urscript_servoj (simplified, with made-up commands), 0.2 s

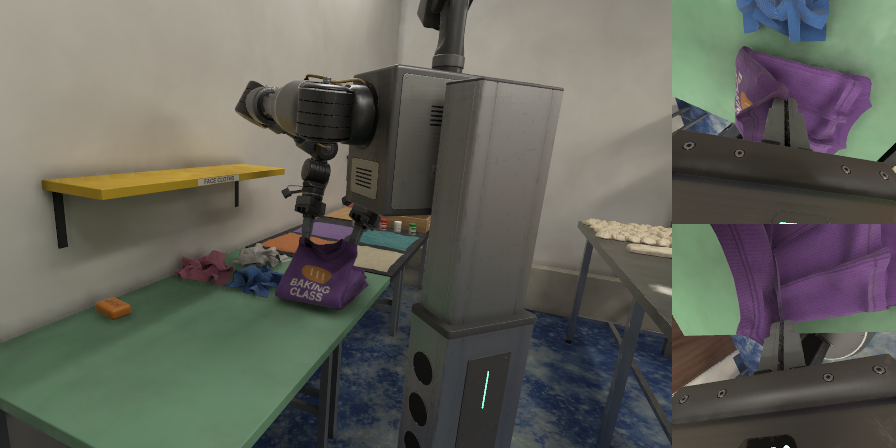R joints 86 6 -110 119 -44 -11 -24, 312 64 148, -19 45 -87, 59 -66 -47, 3. L joints 96 11 -118 102 -75 16 40, 426 165 148, -28 21 -94, 63 -70 -34, 2. Torso joints 776. Base. Camera -654 539 467, 89 -39 -23, -39 -92 6
right: servoj([1.5092, 0.1083, -1.9258, 2.0803, -0.7618, -0.1859, -0.4255])
right: rq_move(248)
left: servoj([1.6764, 0.2002, -2.0618, 1.7746, -1.3153, 0.2847, 0.6908])
left: rq_move(249)
set_torso([0.776])
set_base([0.000, 0.000, 0.0000])

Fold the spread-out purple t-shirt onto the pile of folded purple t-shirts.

right: servoj([1.5023, 0.0581, -1.9205, 2.0727, -0.7708, -0.1864, -0.4233])
right: rq_move(242)
left: servoj([1.6705, 0.2679, -2.0503, 1.8725, -1.3133, 0.2588, 0.7672])
left: rq_move(245)
set_base([0.011, 0.000, -0.0357])
